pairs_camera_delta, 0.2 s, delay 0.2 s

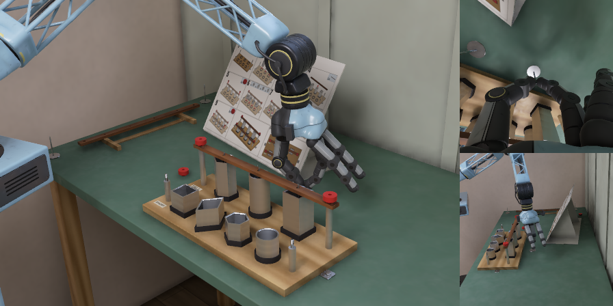R 163 58 1381, 15 91 39, 91 3 -40, 0, tips 0 -13 176, 30 116 165, 0 10 178, -30 115 165. Base. Camera 719, -5 -90 -43

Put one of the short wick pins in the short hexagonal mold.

position x=-26 y=-65 z=-55 rotation rx=+0.2 ry=+2.1 rz=+0.9 thumb thumb_x=+0 thumb_y=+4 thumb_z=-1 index index_x=+0 index_y=-9 index_z=+6 middle middle_x=+0 middle_y=-7 middle_z=-3 ring ring_x=+0 ring_y=-7 ring_z=+5 | base forward=+0 left=+0 turn_left=+0.0
